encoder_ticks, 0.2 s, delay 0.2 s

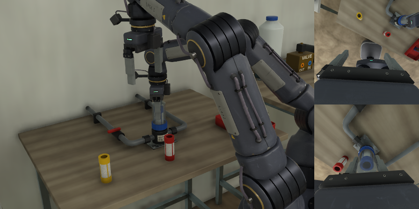R joints -34 55 -40 61 13 74 154, 591 -103 123, 0 0 -100, 50 -87 0, 51. L joints -24 22 4 62 -20 106 24, 451 139 367, 0 0 -100, 0 -100 0, 110. Torso joints 465. Base. Camera -128 861 663, 55 -74 -39, -81 -59 -4
1659,2673,1588,2747,2192,2894,3797,51,1774,2296,2094,2749,1821,3248,2323,110,465,0,0,2048

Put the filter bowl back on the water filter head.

1645,2684,1549,2744,2225,2903,3962,61,1774,2296,2094,2749,1822,3248,2323,110,465,0,0,2048
